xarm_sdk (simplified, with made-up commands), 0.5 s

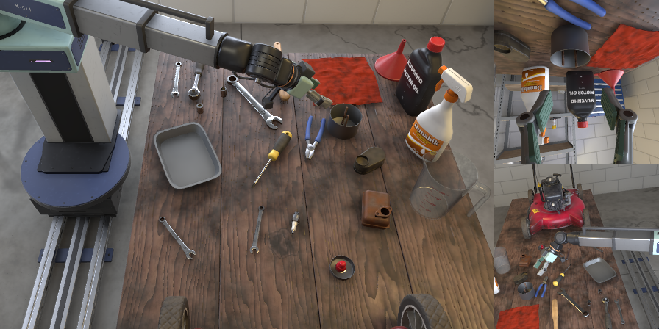R 257 880 883, -27 70 -66, -94 -34 2, 63. Base. Camera 1066 658 1666, -59 3 -80, 1 100 2
arm.set_servo_cartesian([256.8, 880.5, 882.9, 177.9, 48.3, -71.6])
arm.set_gripper_position(559)
base.move(0.0, 0.0, 0.0)

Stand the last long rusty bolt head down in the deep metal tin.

arm.set_servo_cartesian([259.7, 873.3, 891.5, 177.8, 48.3, -71.6])
arm.set_gripper_position(850)
base.move(-0.3, 0.0, 0.0)
